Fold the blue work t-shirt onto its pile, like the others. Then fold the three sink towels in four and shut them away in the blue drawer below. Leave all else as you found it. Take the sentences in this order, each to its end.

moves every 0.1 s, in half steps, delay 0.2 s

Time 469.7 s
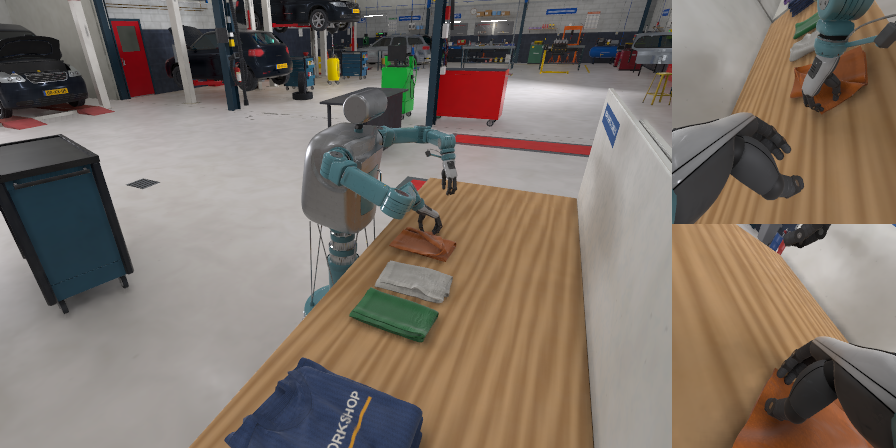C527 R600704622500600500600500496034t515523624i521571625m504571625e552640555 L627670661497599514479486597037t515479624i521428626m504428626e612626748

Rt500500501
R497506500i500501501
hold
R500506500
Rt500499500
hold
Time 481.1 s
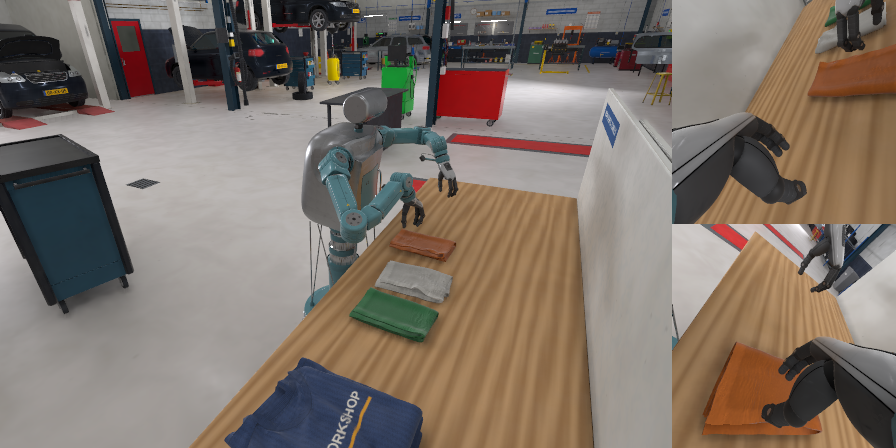C527 R576680595490599493586513550049t515515624i521579625m504579625e513652536 L625672656500600506452495588050t515486624i521421626m504421626e612628748

R517492489502532490500 L493504490494480494500
R519492490502532490500 L492504489494480494500
R519492490500532489500 L492504489493480496500
R519492490499532490500 L492504489493478496500
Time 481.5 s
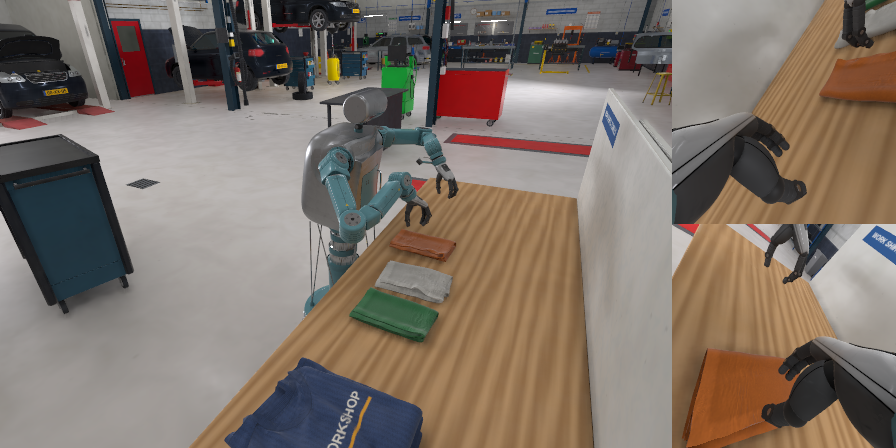C527 R580678592495600497596506529049t515515624i521579625m504579625e513653536 L623673654503600501439501579050t515486624i521421626m504421626e614629745

R517494492499532490500 L493504490496478496500
R517494492499530490500 L493504490496480496500
R517494492499530490500 L493504490494480494500
R517494492500532489500 L492504489494480494500
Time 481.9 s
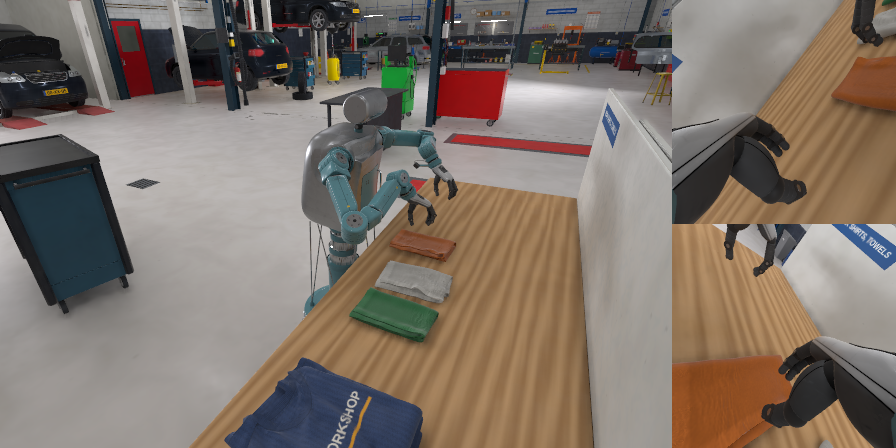C527 R584677590502600498600498505049t515515624i521579625m504579625e515655538 L622673651507600498428506569050t515486624i521421626m504421626e615632741

R516496493500532489500 L492504489493478496500
R513498493499532490500 L492504489494478497500
R514498495499530490500 L492504489496480496500
R514498495499528490500 L493506490496482496500
